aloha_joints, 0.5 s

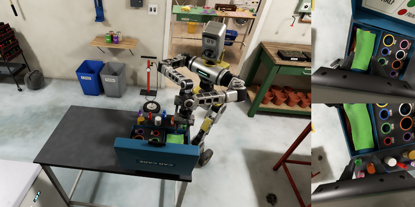R joints 100 -4 -87 72 -91 87 -145, 469 114 197, 21 11 -97, 66 -75 5, 50. L joints 115 29 -117 71 -77 79 79, 585 218 196, 20 11 -97, 66 -75 5, 49. Torso joints 379. Base. Camera 1213 630 1040, -53 -54 -65, -73 68 4
[2.001, 0.498, -2.034, 1.231, -1.347, 1.383, 1.385, 0.45, 1.753, -0.067, -1.510, 1.257, -1.588, 1.515, -2.534, 0.46, 0.379, 0.000, 0.000, 0.000]

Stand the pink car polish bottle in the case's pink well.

[2.002, 0.416, -2.020, 1.125, -1.308, 1.471, 1.346, 0.50, 1.760, -0.020, -1.471, 1.261, -1.537, 1.542, -2.568, 0.50, 0.379, 0.000, 0.000, 0.000]
